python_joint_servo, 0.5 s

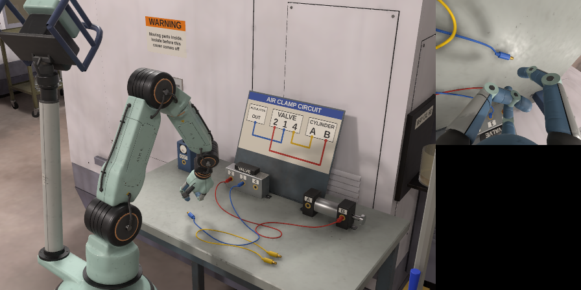R joints 3 14 126 51 32 -113, 409 82 80, 18 40 -90, 36 83 44, 39, tips 0 29 102, 23 13 146, -23 13 146. Torso joints 278. Base. Camera -734 -939 958, 72 57 -40, 62 -78 -1
arm.servo_j([0.049, 0.239, 2.205, 0.882, 0.565, -1.970])
arm.gripper.move(0.039)
arm.move_thumb(0.000, 0.029, 0.102)
arm.move_index(0.023, 0.013, 0.146)
arm.move_middle(-0.023, 0.013, 0.146)
torso.move(0.278)
base.move(0.000, 0.000, 0.000)

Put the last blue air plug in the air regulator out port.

arm.servo_j([0.043, 0.251, 2.235, 0.897, 0.548, -2.023])
arm.gripper.move(0.038)
arm.move_thumb(0.000, 0.028, 0.102)
